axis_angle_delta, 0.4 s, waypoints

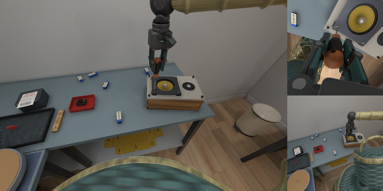R 598 -29 287, -2 1 -100, 27 -96 -1, 30. Base. Head 3 46. Camera 130 4 568, 69 4 -72, 6 -100 0

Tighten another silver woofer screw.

position: 0.1 0.1 -0.3; rotation: -0.01 0.00 -1.00 49.6; gripper: 0.0
base: 0.0 0.0 0.0
